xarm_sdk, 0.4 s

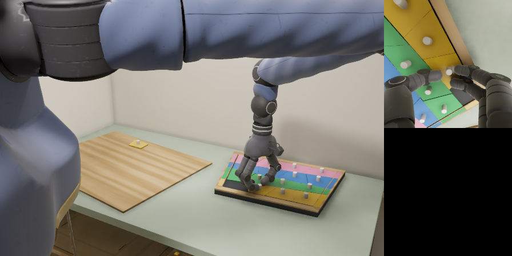R 569 -587 29, -3 1 -100, -58 81 3, 19, tips 0 -23 159, 15 22 161, -15 15 158. Base. Camera -516 -470 600, 94 8 -33, 8 -100 0
arm.set_servo_cartesian([568.6, -587.1, 28.7, 178.3, -1.1, -144.2])
arm.set_gripper_position(103)
arm.move_thumb(0.0, -22.7, 158.7)
arm.move_index(15.2, 21.7, 160.7)
arm.move_middle(-15.2, 15.0, 158.2)
base.move(0.0, 0.0, 0.0)

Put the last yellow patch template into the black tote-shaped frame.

arm.set_servo_cartesian([594.5, -552.5, 54.0, 178.2, -0.9, -141.4])
arm.set_gripper_position(138)
arm.move_thumb(0.0, -24.1, 158.7)
arm.move_index(15.2, 22.8, 159.9)
arm.move_middle(-15.2, 22.7, 160.3)
